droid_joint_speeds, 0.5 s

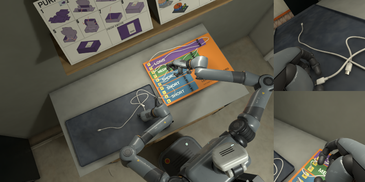R joints 36 86 -42 118 81 -38 52, 589 -234 176, -2 50 -86, 100 3 -1, 13, tips 17 26 108, 26 67 109, 6 44 75, -13 40 67. L joints 67 34 -91 106 49 -103 166, 516 57 2, 14 -9 -99, -31 -95 4, 9, tips 17 -28 107, 25 -64 109, 6 -44 75, -13 -40 66. Torso joints 649. Base. Camera 286 218 1508, 25 -14 -96, -63 -77 -5

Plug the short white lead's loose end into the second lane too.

[0.00, 0.00, 0.00, 0.00, 0.00, 0.00, 0.00, 0.87, 0.000, 0.000, 0.000, 0.000, 0.000, 0.000, 0.000, 0.000, 0.000, 0.000, 0.000, 0.000, 0.00, 0.00, 0.00, 0.00, 0.00, 0.00, 0.00, 0.99, 0.001, -0.009, 0.000, -0.001, 0.017, -0.001, 0.000, 0.000, 0.000, 0.000, 0.000, 0.000, 0.000, 0.000, 0.000, 0.000]
